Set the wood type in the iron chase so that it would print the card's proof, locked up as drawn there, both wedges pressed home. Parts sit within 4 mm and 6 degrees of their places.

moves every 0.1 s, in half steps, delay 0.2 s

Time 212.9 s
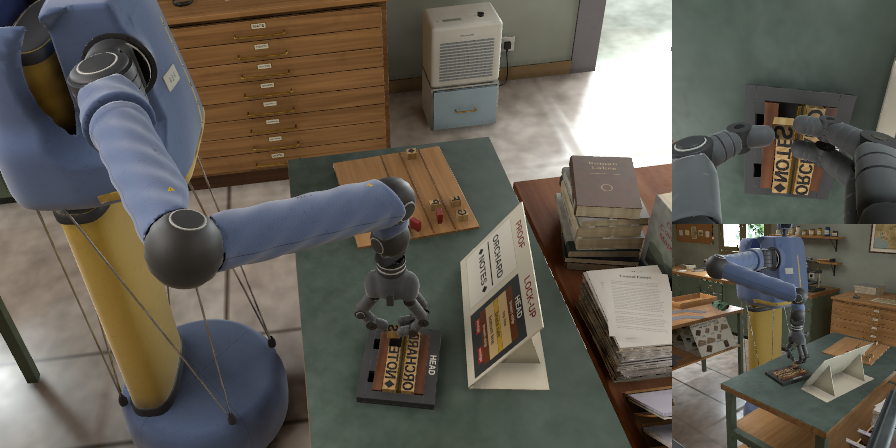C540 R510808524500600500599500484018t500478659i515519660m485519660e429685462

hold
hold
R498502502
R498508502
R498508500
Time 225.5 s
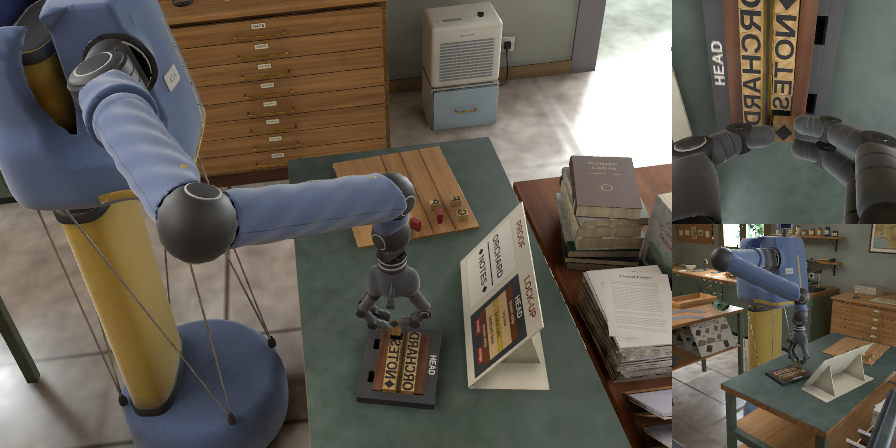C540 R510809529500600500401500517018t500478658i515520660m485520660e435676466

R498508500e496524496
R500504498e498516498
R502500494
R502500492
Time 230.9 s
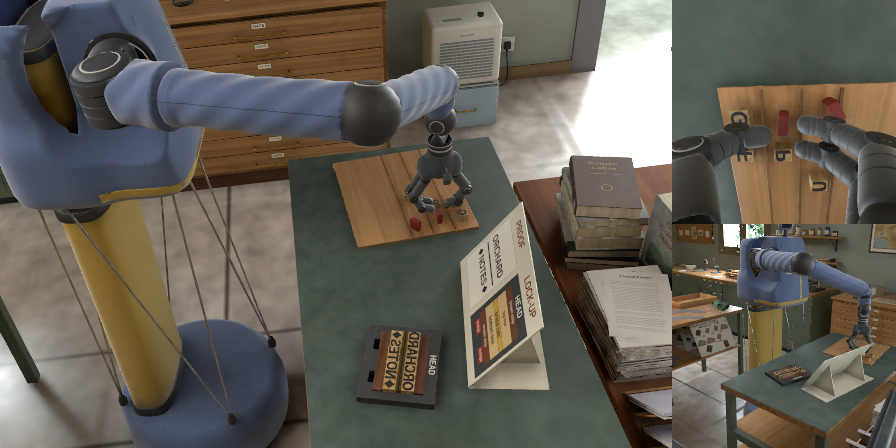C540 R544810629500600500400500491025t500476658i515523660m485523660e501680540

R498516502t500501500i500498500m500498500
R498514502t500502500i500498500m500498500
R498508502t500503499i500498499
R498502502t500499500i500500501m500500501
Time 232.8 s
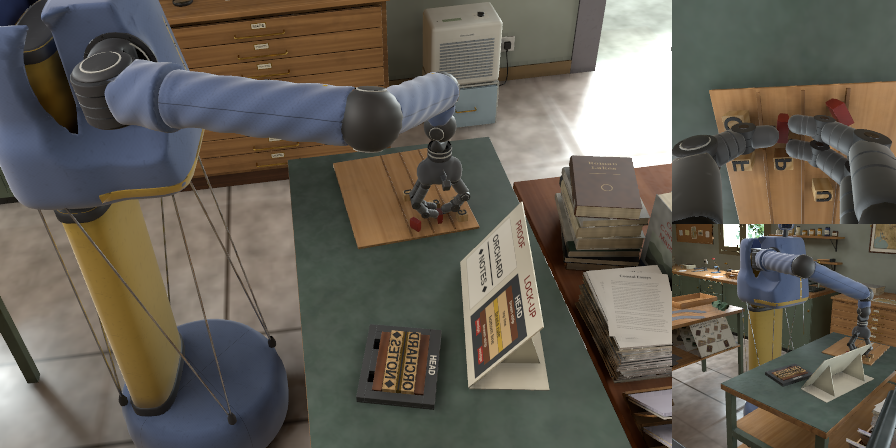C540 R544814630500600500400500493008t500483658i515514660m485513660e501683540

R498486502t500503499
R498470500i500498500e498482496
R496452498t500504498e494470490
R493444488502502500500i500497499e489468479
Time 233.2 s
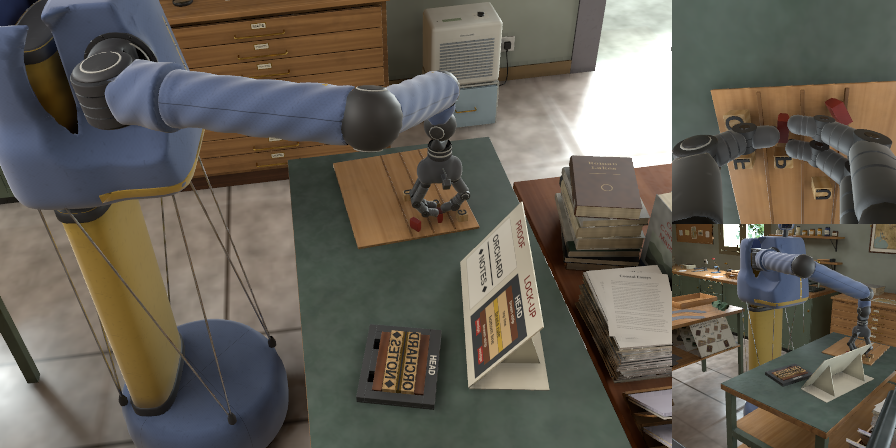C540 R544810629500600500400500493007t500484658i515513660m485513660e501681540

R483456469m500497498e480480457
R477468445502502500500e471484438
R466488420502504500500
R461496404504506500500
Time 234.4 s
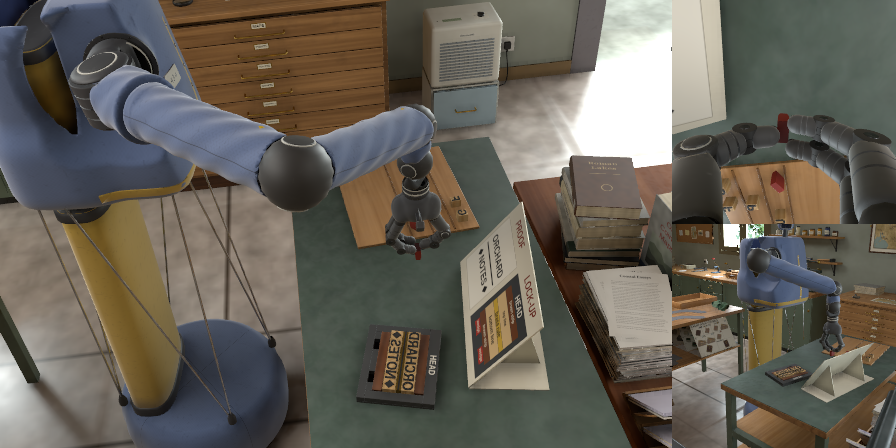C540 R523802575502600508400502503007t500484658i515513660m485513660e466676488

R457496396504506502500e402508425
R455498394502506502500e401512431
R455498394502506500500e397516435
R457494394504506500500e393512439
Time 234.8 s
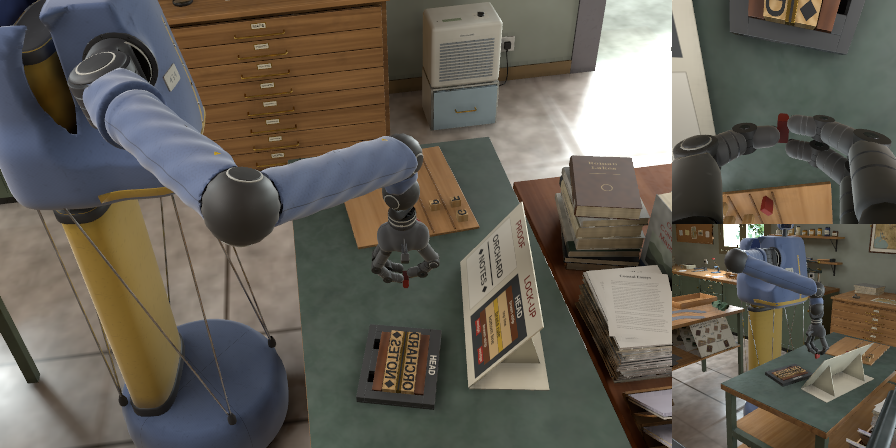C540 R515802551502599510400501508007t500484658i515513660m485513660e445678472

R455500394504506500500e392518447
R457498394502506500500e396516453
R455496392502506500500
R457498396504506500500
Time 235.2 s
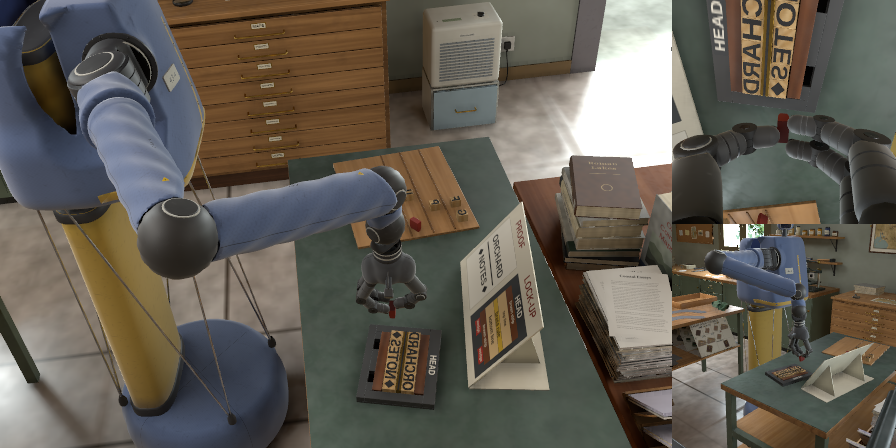C540 R506802528503599513401501512007t500484658i515513660m485513660e422680460

R457506400
R462514408502504502500
R470524426502504502500
R478526451500504500500
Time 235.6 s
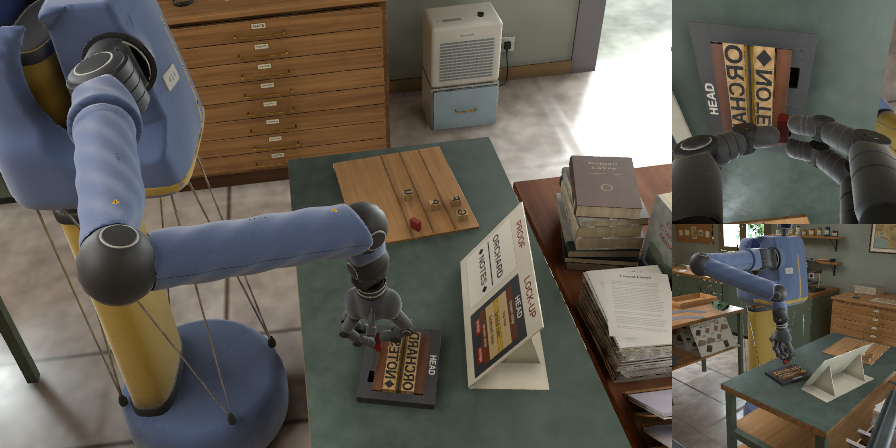C540 R499804509503599516401500515007t500484658i515513660m485513660e403685453

R489520475
R494510490
R496502500500500500500
hold
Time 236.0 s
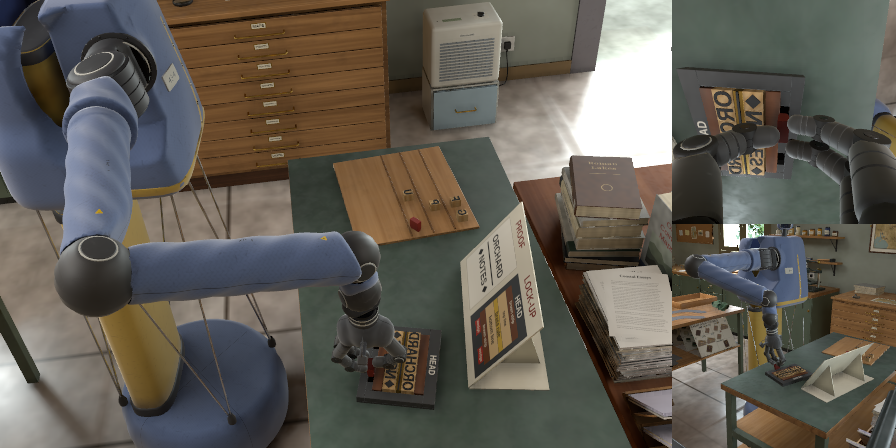C540 R496809501503599516401500516007t500484658i515513660m485513660e398687452

hold
hold
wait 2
R500496504
hold
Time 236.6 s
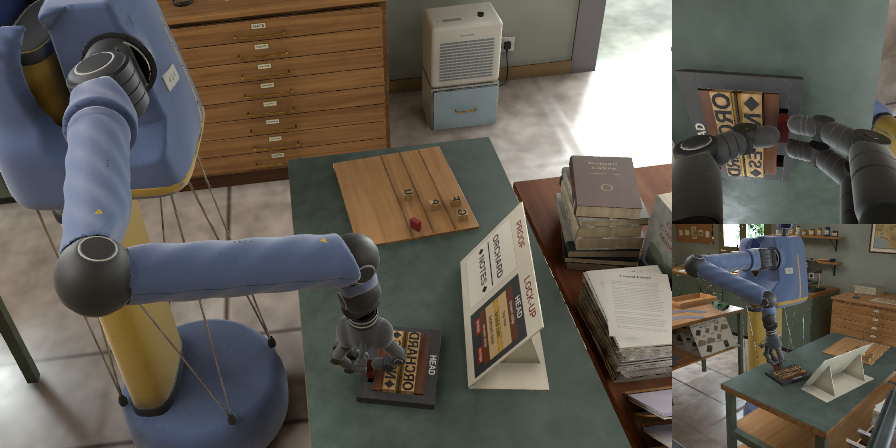C540 R496809502503599517401500517007t500484658i515513660m485513660e398687452

hold
R498496502
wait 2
R498500500500496502500
R498502498498494502500
R498504500498496502500
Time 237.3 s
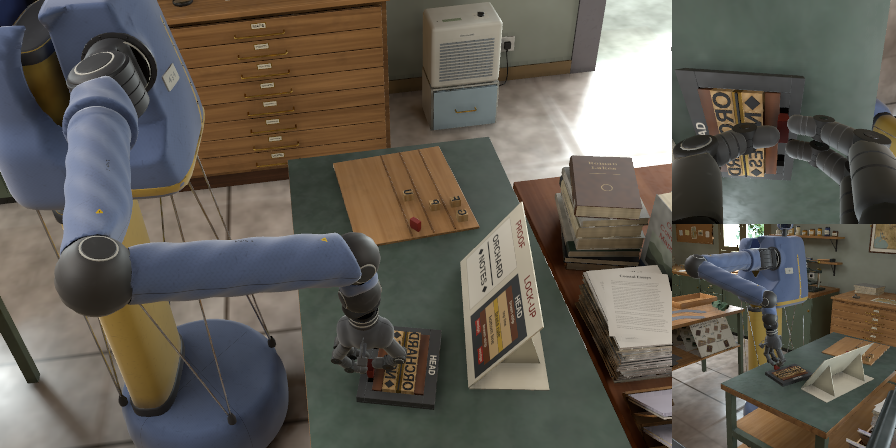C540 R496809502502599517401499515007t500484658i515513660m485513660e399687452

R496504500
R496502498
R496498496
R498498498496500500500
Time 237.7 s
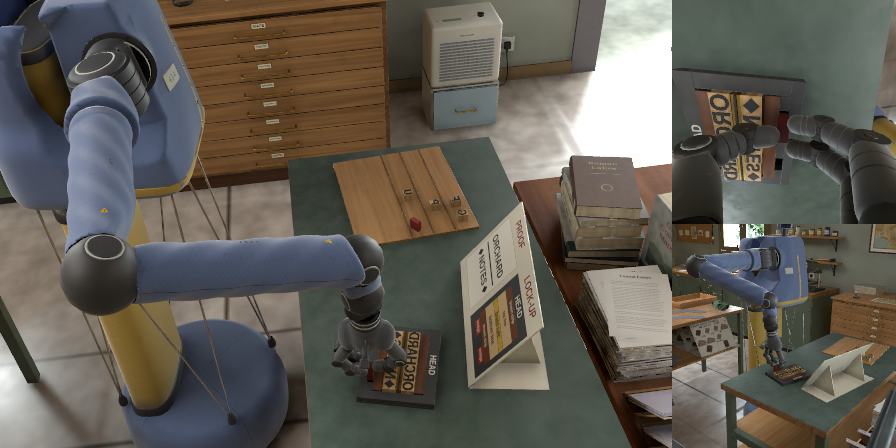C540 R496811501501599516401499514007t500484658i515513660m485513660e400687452

R498498502490500502500
R500500506486500503500
R500502508484498503500e536490510
R500502508486498503500e538486510
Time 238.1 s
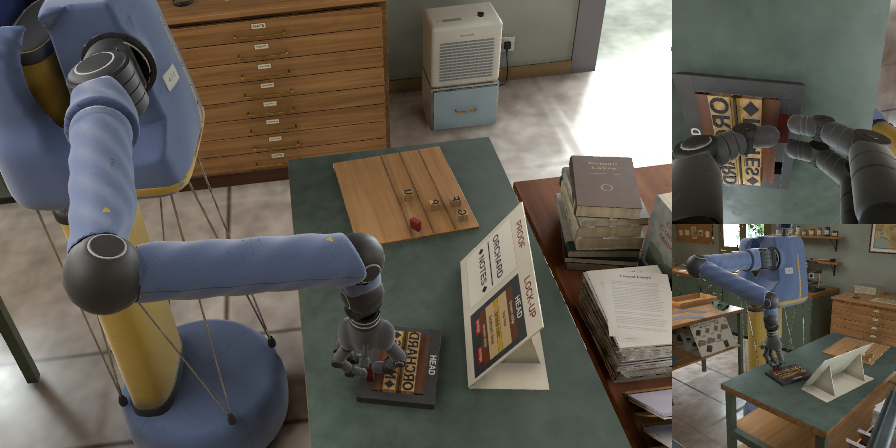C540 R496811501500599510401498514007t500484659i515513660m485513660e402686453

R500500506488500501500e528492507
R498498504492500502500
R496498504
R498498502498500500500
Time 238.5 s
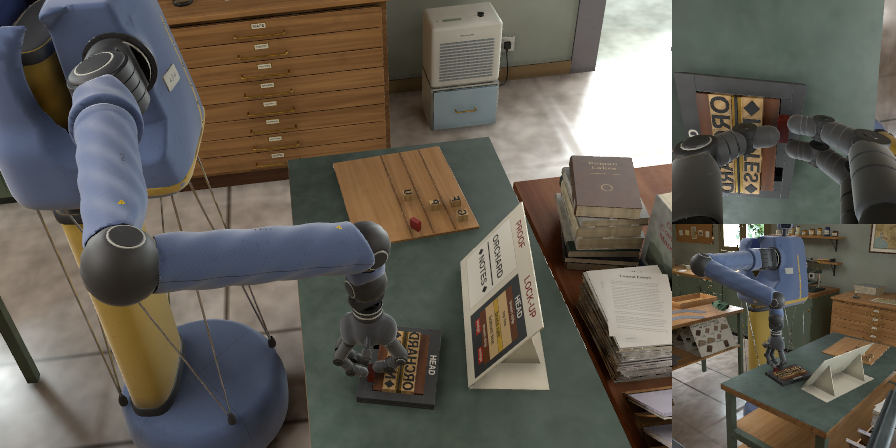C540 R496812501498600502401498513007t500484658i515513660m485513660e408684454

R498498502
hold
hold
R498500504498500500500
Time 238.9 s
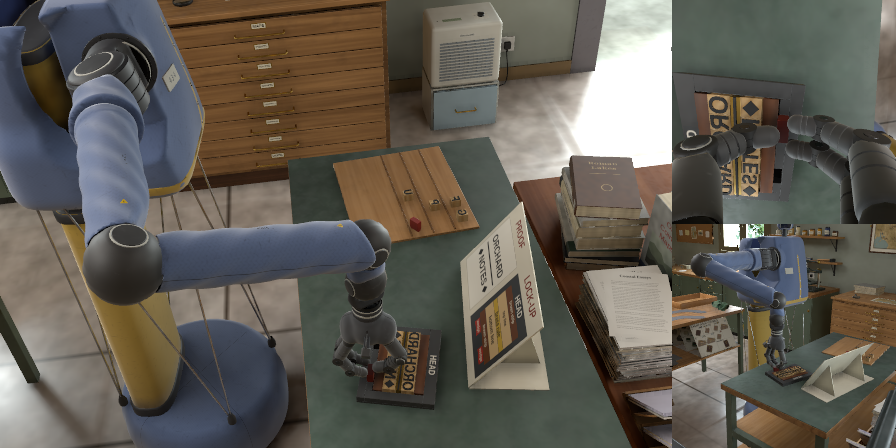C540 R496812501498600501401498513007t500484659i515513660m485513660e408684455

R500502506496500502500
R500506506496500502500
R500510504
R496512502
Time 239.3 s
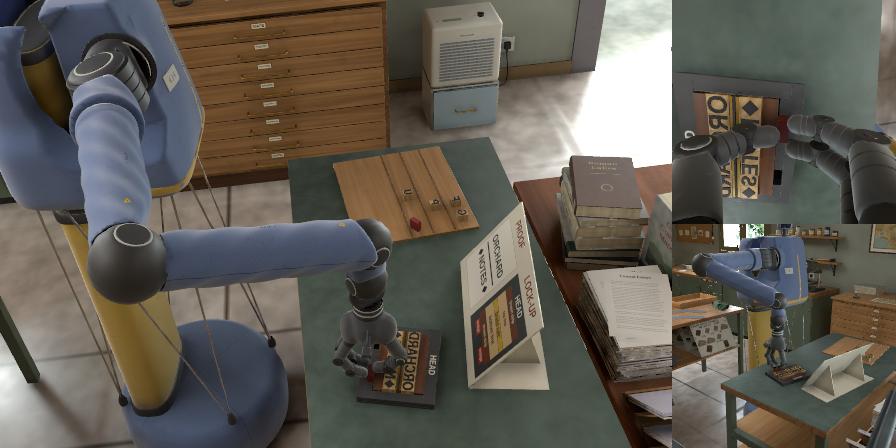C540 R496814502497600499401497513007t500484658i515513660m485513660e411684455

R496514500
R498516500
hold
R498504500
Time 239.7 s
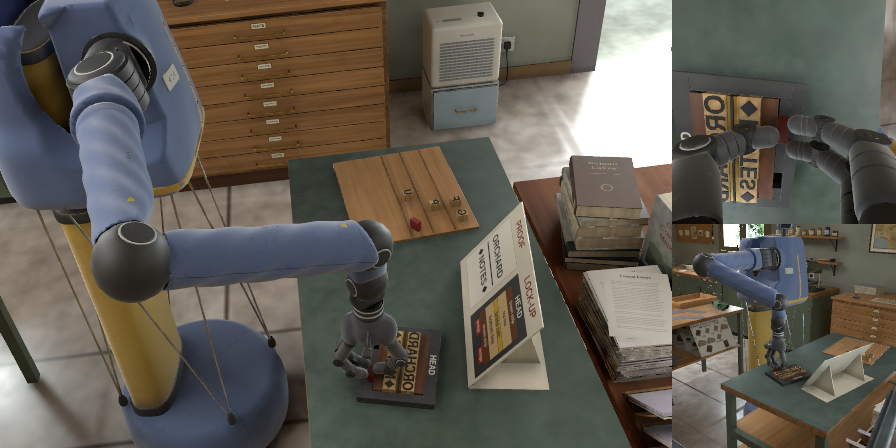C540 R496814502498600499401498513007t500483657i515513659m485513659e412684456

R498494500
R498488500
R498482502
R498482502
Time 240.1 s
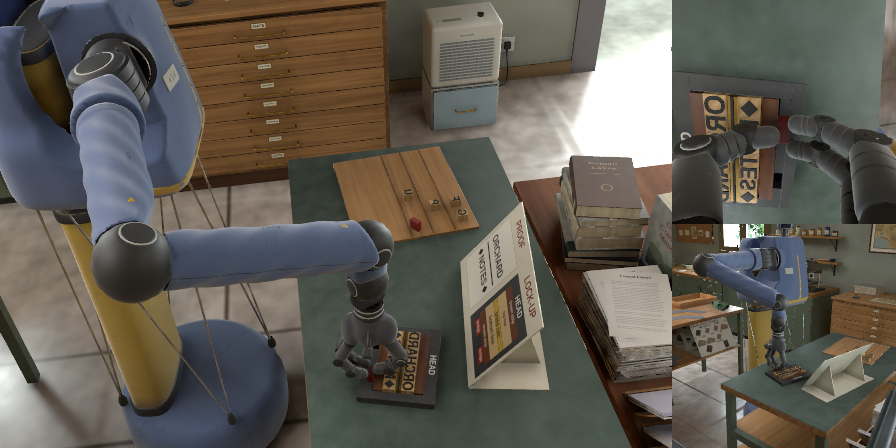C540 R496814502497600499401497513007t500484658i515514660m485514660e411685455

hold
Ri500498499m500498500
R498496502t500500502i500499501m500499501
Rt500503502i500497501m500497501
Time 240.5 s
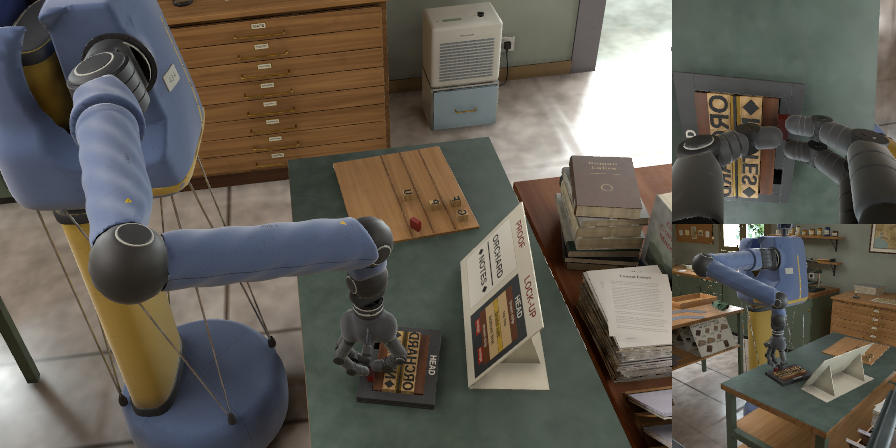C540 R496812502497600499401498513000t500487657i515510659m485510659e410684455

Ri500496501m500497501
Rt500496501i500505501m500505501
Rt500492500i500509500m500509500
Rm500509500
hold
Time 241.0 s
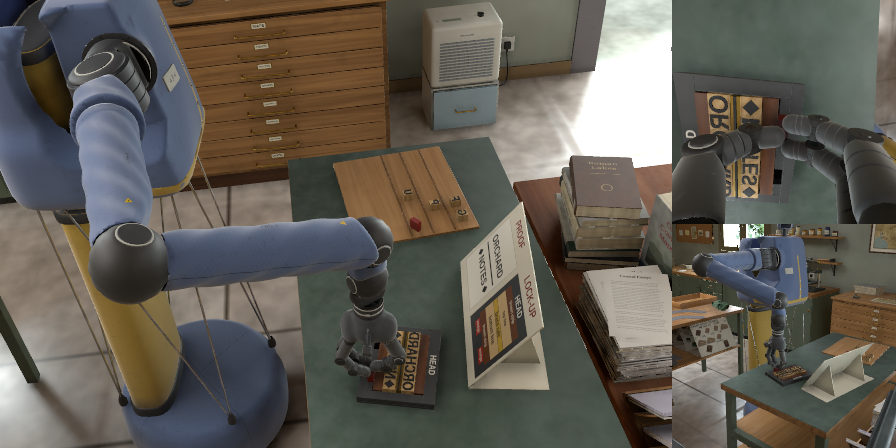C540 R496812502497600499401498513001t500487659i515510660m485510660e410684455

hold
hold
R498496504
R498488504
R500478506
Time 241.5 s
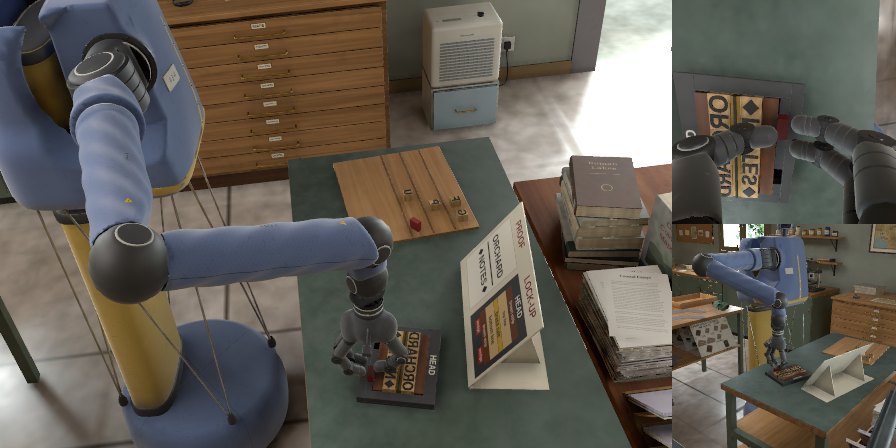C540 R496812502497600499401498513013t500481658i515517660m485517660e410684455

R503472518500498500500
R508474536500492500500
R515484565500486500500e541488512
R522494587500482500500e567486523
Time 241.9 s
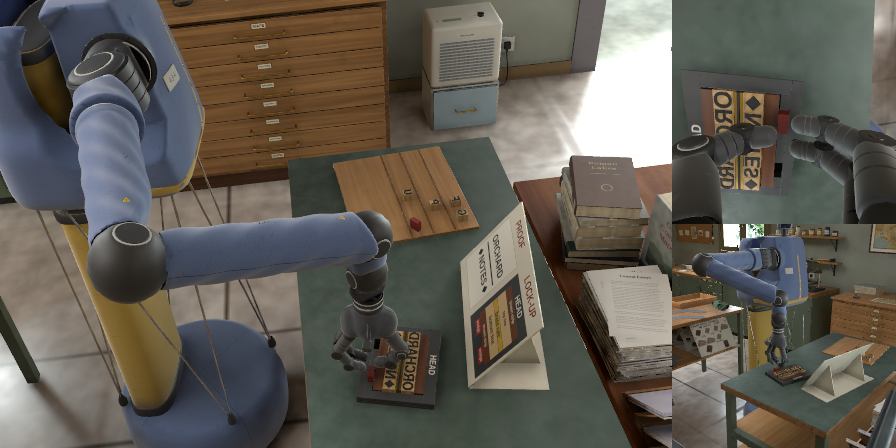C540 R497807505498600499401498511013t500481658i515517660m485517660e412683456

R527496605500480500500e581488530
R528496614500478500500e588486536
R528496616502476500500
R530496618502476498500
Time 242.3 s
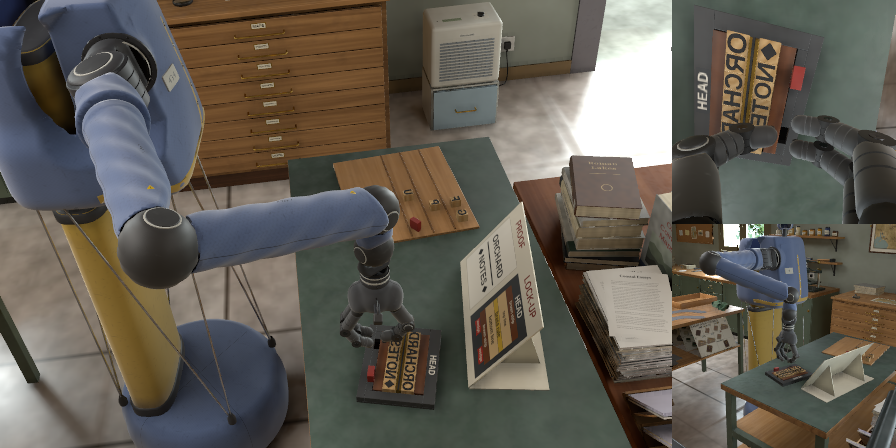C540 R502807523498600499400498499013t500481658i515517660m485517660e428680462

R528498616502476498500
R528496616502476500500e591492557
R530496616502476500500e593490565
R532496618502476498500e587492564
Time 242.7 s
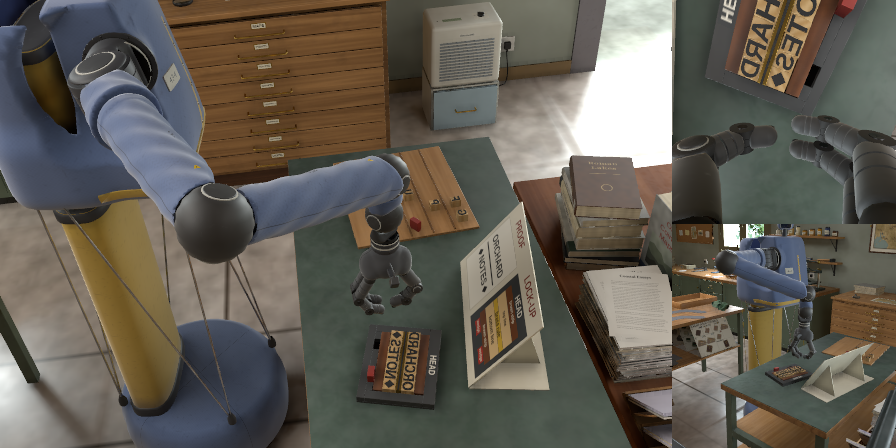C540 R508807547499600499402498481013t500481658i515517660m485517660e449678474

R530496616502476498500e583500568
R528496614502476498500e579500570
R528498616500476500500e580502576
R530496616500476500500e578502582
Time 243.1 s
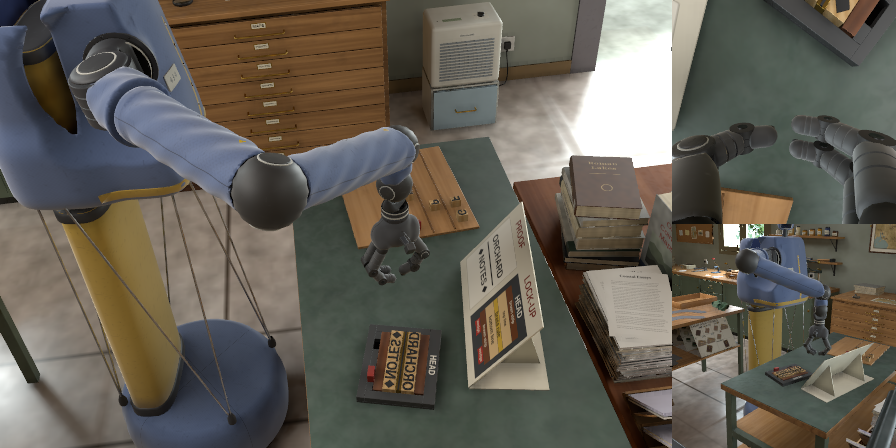C540 R516807575499600500408499461013t500481658i515517660m485517660e468676490

R532496618502476498500e572500584
R528498616502476498500e566502583
R528496616502476498500e564504589
R529496610500478498500e558504587
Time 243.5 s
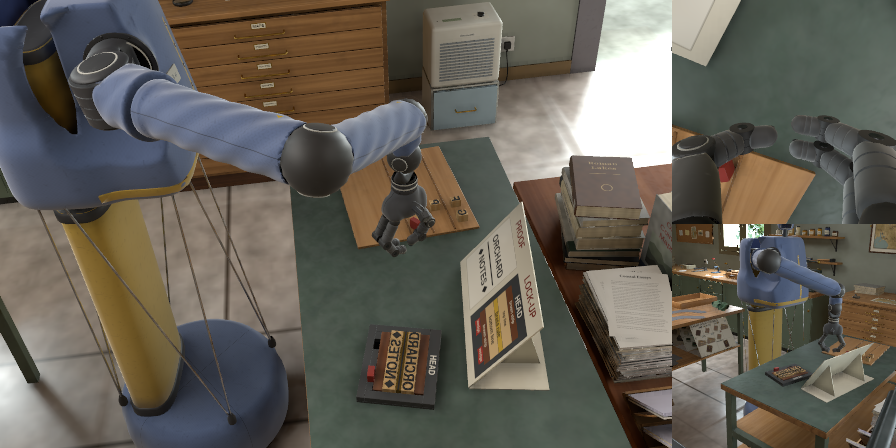C540 R522807600499600500416499446013t500481658i515517660m485517660e484676509

R521500593500482498500e546506576
R517504571500486498500
R510508543502490498500
R503510522
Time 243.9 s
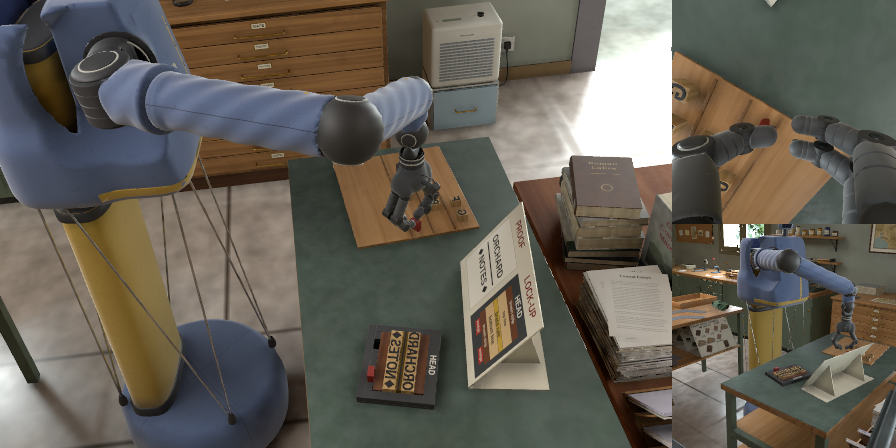C540 R527807618500600500424499436013t500481658i515517660m485517660e495676527

R500506506
R500500502500500500500
hold
R498496504
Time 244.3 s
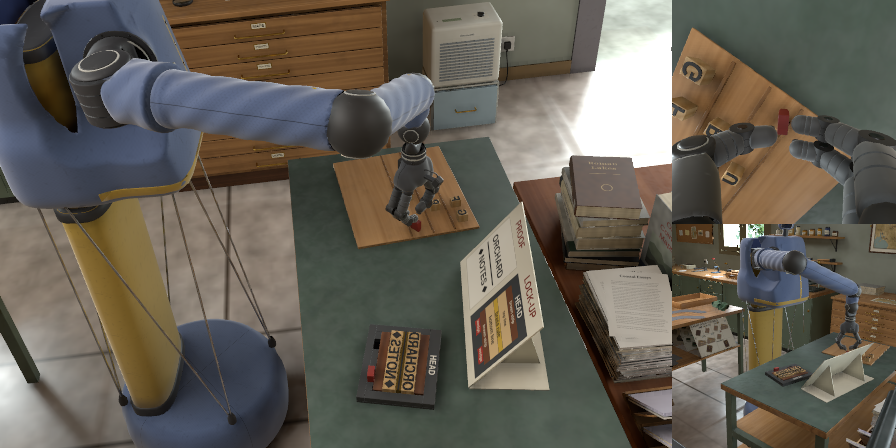C540 R528810622500600500426500433013t500481658i515517660m485517660e496677529

hold
hold
R498498500
R496498500
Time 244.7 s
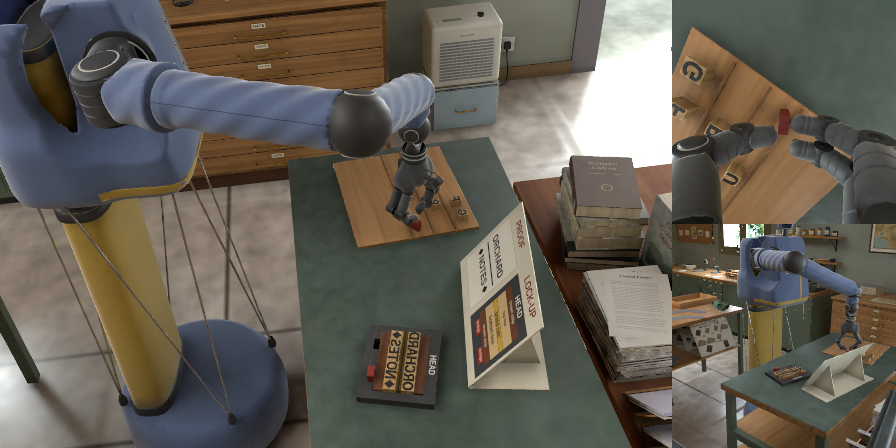C540 R528809622500600500426500433013t500481658i515517660m485517660e496677529

hold
R498498502
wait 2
R500504500500504500500
R500512500500508500500
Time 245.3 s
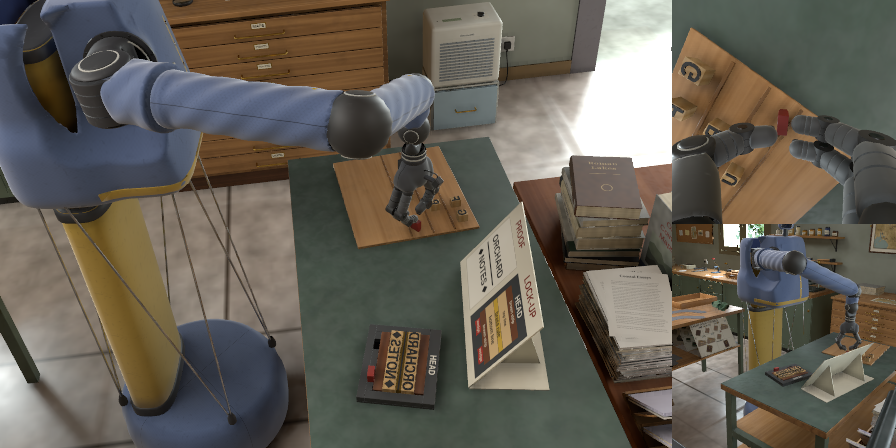C540 R528810622500600500426500433013t500481658i515517660m485517660e496678529

R500518502
R498518502
R498512502
R498504502
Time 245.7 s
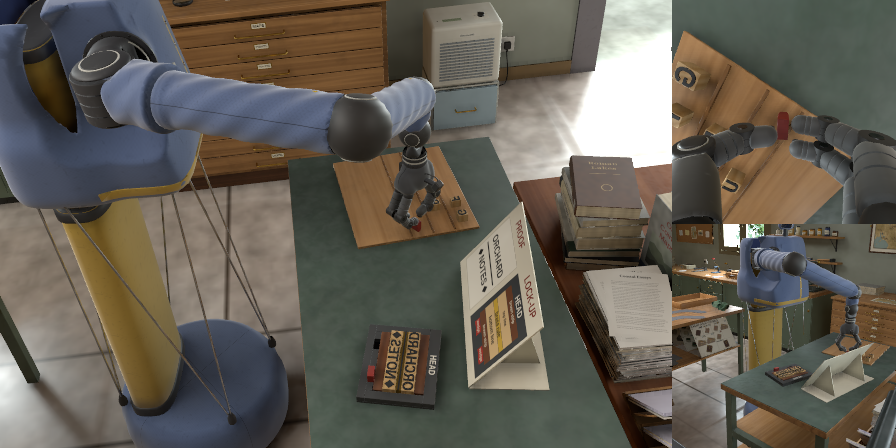C540 R528813622500600500423500436013t500481658i515517660m485517660e496680529

hold
hold
Rt500505500i500496500m500496500
Rt500506500i500495500m500495500
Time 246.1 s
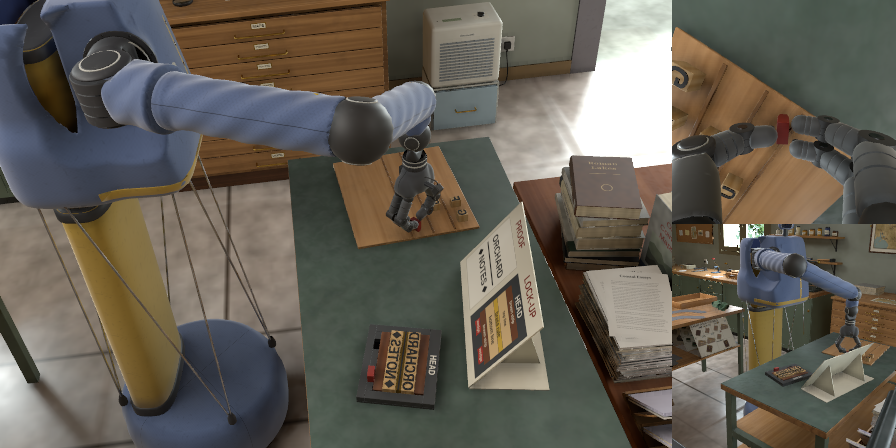C540 R528814622500600500424500436013t500481658i515517660m485517660e496681529

Ri500495500m500495500
Rt500499500i500500499m500500499
Rt500501498i500499498m500499498
Rt500503497i500498498m500498498
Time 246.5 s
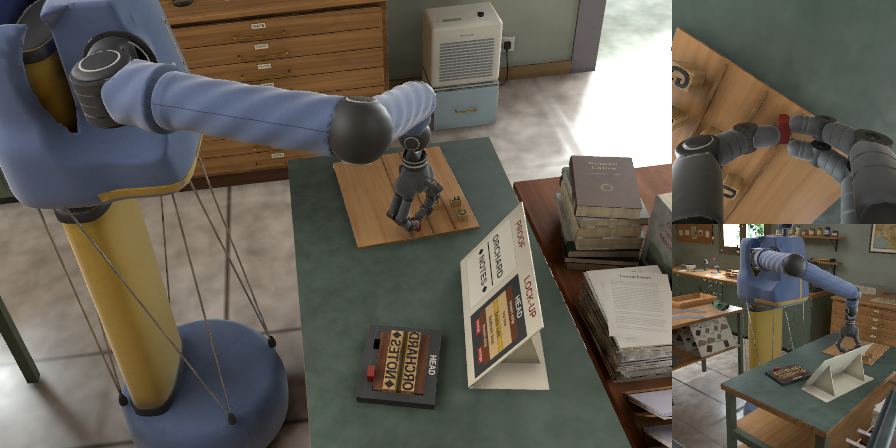C540 R528814622500600500424500436009t500483659i515515660m485515660e496681529

Rt500503498
R498488502
R498476502
R496458500
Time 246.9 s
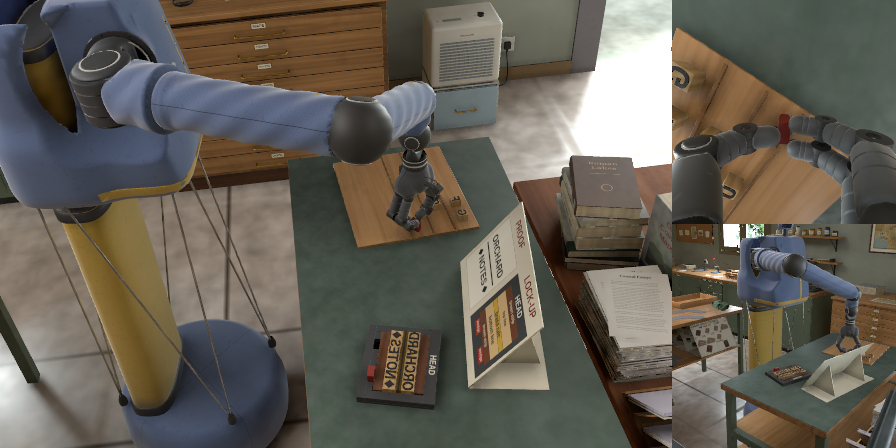C540 R528813622500600500423500436007t500484658i515514659m485514659e496681529

R494446492500502500500t500503499
R489450473500508500500e478472461
R482464451502514500500e467478444
R474482425504520500500i500497500m500498500
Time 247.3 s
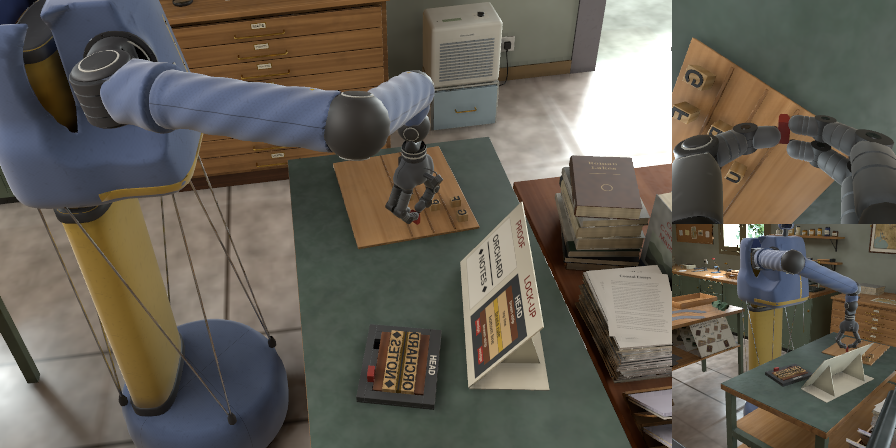C540 R527803618500600501421501439007t500485658i515514659m485514659e493675525

R469492404506524500500
R465498392506528500500i500497499m500497499
R465498388506528500500e415510394
R463496390504528500500
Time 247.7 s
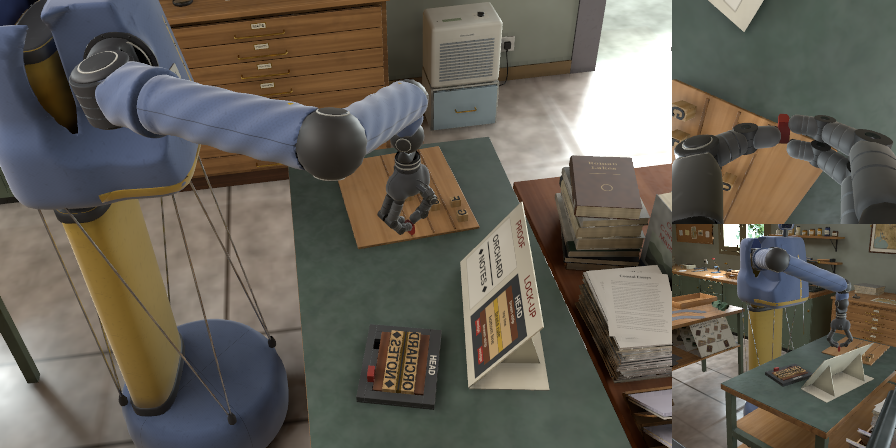C540 R522802599501600505412503452007t500485658i515514660m485514660e480675504

R463496390504528502500
R463500390506530502500
R465498388506530502500e390512408
R463498388506528502500e390508420
